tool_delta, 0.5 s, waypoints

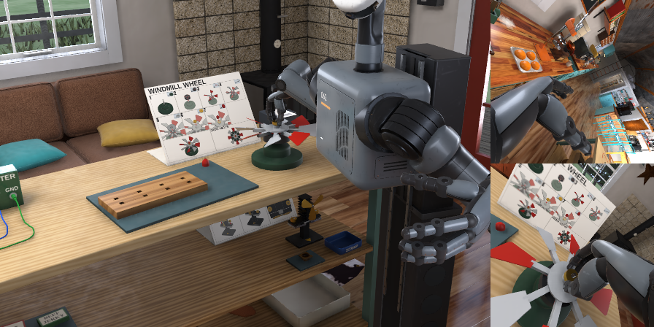R 93 616 1909, -1 100 0, -49 0 87, 22, tips 17 29 123, 25 67 124, 6 68 124, -14 42 57. L 224 364 708, -98 1 22, 20 -34 92, 96, tips 17 13 122, 29 -106 124, 6 -107 125, -18 -107 121. Base. Camera 772, -1 38 93, 100 3 0

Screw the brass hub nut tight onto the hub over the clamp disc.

R501501501499500587484t501516495i499493498m500490496r500500500 L500500500500500500500
